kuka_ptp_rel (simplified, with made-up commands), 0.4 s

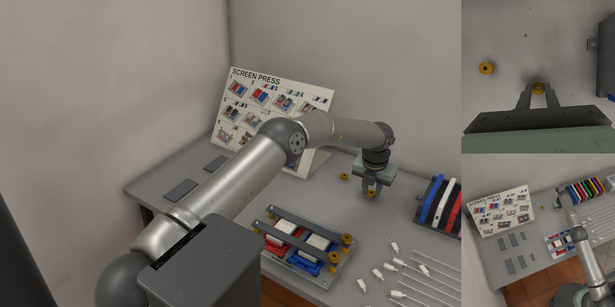R joints 92 72 -21 46 27 54 -22, -84 -746 27, 0 -21 -98, -100 -1 0, 26. Torso joints 528. Camera -318 177 757, 54 -64 -55, -79 -62 -5

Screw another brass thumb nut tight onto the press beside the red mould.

PTP_REL {A1 -0.36, A2 -9.72, A3 4.66, A4 13.25, A5 -0.88, A6 -1.66, A7 -23.47}
GRIP(20.3)
SET_torso({t1 -0.9})
